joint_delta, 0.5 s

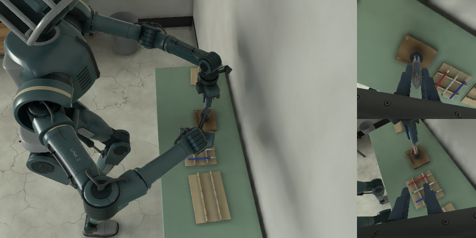R joints 86 61 -95 101 -62 51 -49, 488 -184 190, 15 64 -75, 97 -25 -2, 28. L joints 67 3 -62 61 57 -100 -117, 548 14 122, 0 0 -100, 25 -97 0, 18. Torso joints 375. Base. Camera 374 -865 1154, 4 61 -79, 100 -7 0

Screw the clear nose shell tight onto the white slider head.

L513510473503531517239495 B500500500
